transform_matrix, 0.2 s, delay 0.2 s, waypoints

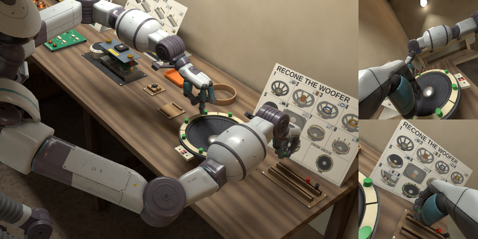R 980 -207 83, 6 2 -100, 93 36 6, 2, tips 22 48 153, 34 69 154, 9 72 154. L 745 0 172, 11 -33 -94, -57 75 -33, 0, tips 29 -54 100, 26 -59 153, 8 -55 93. Base. Camera 215 -1285 1172, 26 75 -60, 95 -30 3
right matrix: -0.362 0.930 0.061 0.980 0.932 0.361 0.022 -0.207 -0.002 0.064 -0.998 0.083; gripper: 0.002; thumb: 0.022 0.048 0.153; index: 0.034 0.069 0.154; middle: 0.009 0.072 0.154
left matrix: -0.815 -0.569 0.112 0.745 -0.571 0.753 -0.327 0.000 0.102 -0.331 -0.938 0.172; gripper: 0.000; thumb: 0.029 -0.054 0.100; index: 0.026 -0.059 0.153; middle: 0.008 -0.055 0.093
base: 0.000 0.000 0.000

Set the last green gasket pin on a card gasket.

right matrix: -0.362 0.930 0.059 0.958 0.932 0.361 0.021 -0.207 -0.002 0.063 -0.998 0.168; gripper: 0.000; thumb: 0.022 0.054 0.151; index: 0.034 0.067 0.153; middle: 0.009 0.068 0.152
left matrix: -0.812 -0.573 0.113 0.767 -0.575 0.751 -0.324 0.060 0.100 -0.328 -0.939 0.168; thumb: 0.030 -0.055 0.100; index: 0.026 -0.060 0.153; middle: 0.008 -0.054 0.093
